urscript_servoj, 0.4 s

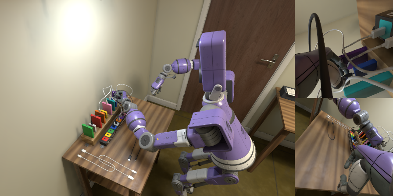R joints 99 75 -83 102 114 -53 -55, 463 -268 119, 1 3 -100, 34 94 4, 10, tips 17 30 106, 17 65 108, 7 44 74, -10 40 66. L joints 80 12 -61 70 16 -16 -45, 720 -68 147, 96 -1 -28, -1 100 -5, 11, tips 15 -34 124, 24 -58 126, 7 -62 126, -10 -40 66. Torso joints 400. Base. Camera 176 797 1049, 24 -71 -66, -92 -38 8
servoj([1.7229, 1.3017, -1.4457, 1.7876, 1.9904, -0.9226, -0.9681]) # right
rq_move(229) # right
set_thumb([0.017, 0.030, 0.106]) # right
set_index([0.017, 0.065, 0.108]) # right
set_middle([0.007, 0.044, 0.074]) # right
set_ring([-0.010, 0.040, 0.066]) # right
servoj([1.3981, 0.2153, -1.0655, 1.2193, 0.2789, -0.2772, -0.7807]) # left
rq_move(226) # left
set_thumb([0.015, -0.034, 0.124]) # left
set_index([0.024, -0.058, 0.126]) # left
set_middle([0.007, -0.062, 0.126]) # left
set_ring([-0.010, -0.040, 0.066]) # left
set_torso([0.400])
set_base([0.000, 0.000, 0.0000])

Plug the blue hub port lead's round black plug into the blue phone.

rq_move(230) # right
set_thumb([0.017, 0.029, 0.106]) # right
servoj([1.3979, 0.2147, -1.0651, 1.2186, 0.2772, -0.2771, -0.7820]) # left
rq_move(248) # left
set_thumb([0.014, -0.036, 0.125]) # left
set_index([0.024, -0.054, 0.126]) # left
set_middle([0.007, -0.052, 0.126]) # left
set_base([0.000, 0.000, 0.0001])
